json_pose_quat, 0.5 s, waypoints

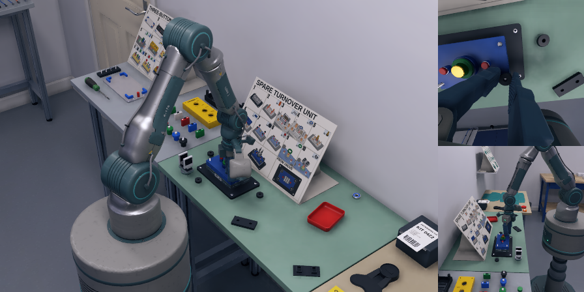R 457 1 927, -1 0 -100, -59 -80 0, 22. Base. Camera -745 -1081 2218, 59 56 -58, 68 -74 -2
{"arm": {"position": [0.457, 0.001, 0.927], "rotation": [0.001, 0.950, -0.313, -0.006], "gripper": 0.022}, "base": [0.000, 0.000, 0.000]}

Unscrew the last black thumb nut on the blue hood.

{"arm": {"position": [0.462, -0.001, 0.927], "rotation": [0.002, 0.994, -0.108, -0.004], "gripper": 0.000}}
